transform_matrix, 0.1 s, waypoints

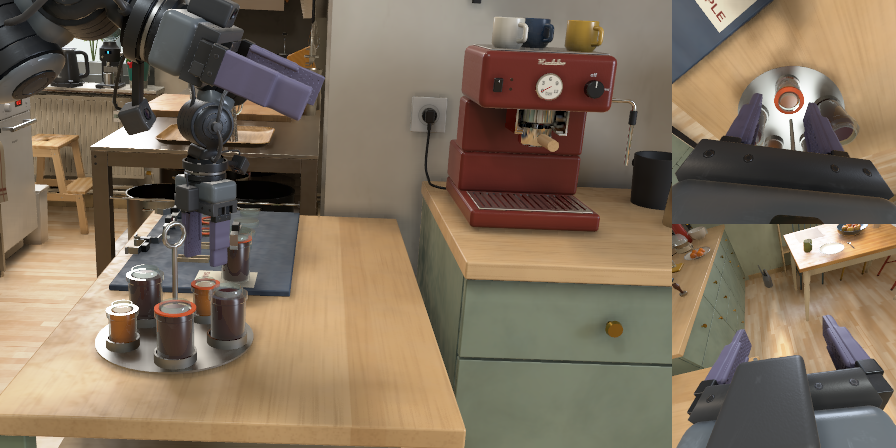R 526 -291 1228, 93 -9 -36, -10 -100 1, 94. L 370 193 913, 0 -1 -100, 74 -67 0, 54. Base. Camera 544 -961 1302, 3 96 -28, 100 -1 4
right matrix: 0.358 -0.097 0.929 0.526 -0.030 -0.995 -0.093 -0.291 0.933 0.005 -0.359 1.228; gripper: 0.094
left matrix: 0.668 0.744 -0.002 0.370 0.744 -0.668 -0.006 0.193 -0.006 0.003 -1.000 0.913; gripper: 0.054
base: 0.000 0.000 0.000

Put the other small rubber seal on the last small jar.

right matrix: 0.358 -0.098 0.928 0.526 -0.030 -0.995 -0.093 -0.291 0.933 0.005 -0.360 1.228
left matrix: 0.782 0.624 0.000 0.357 0.624 -0.782 -0.005 0.276 -0.003 0.004 -1.000 0.946; gripper: 0.058
base: -0.001 0.000 0.000
